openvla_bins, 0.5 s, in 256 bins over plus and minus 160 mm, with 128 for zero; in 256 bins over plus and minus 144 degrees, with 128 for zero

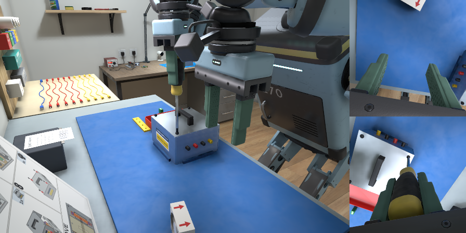R 4 -89 508, 4 92 39, -40 38 -84, 29. L 80 18 360, 1 91 41, -48 -36 80, 55. Base. Camera 365, -1 -92 -40

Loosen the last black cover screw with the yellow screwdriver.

128 128 129 127 77 105 0 128 128 128 128 128 128 128 128 128 128
